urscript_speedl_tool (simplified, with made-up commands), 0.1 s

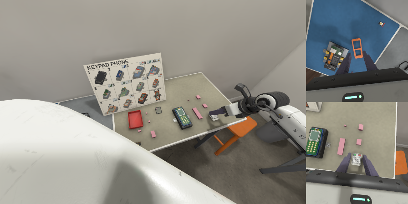R 367 505 321, -13 90 41, 95 0 30, 47. L -735 445 185, 0 100 0, 61 0 79, 46. Base. Head 28 52. Camera 558, 0 79 62, 100 0 0

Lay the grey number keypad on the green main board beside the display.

right: speedl(in_tool([-0.025, 0.001, 0.055, 0.00, 0.00, 0.00]), a=5)
right: rq_move(161)
left: speedl(in_tool([0.000, 0.000, 0.000, 0.00, 0.00, 0.00]), a=5)
left: rq_move(163)
set_base([0.000, 0.000, 0.00])
set_head([0.00, 0.00])
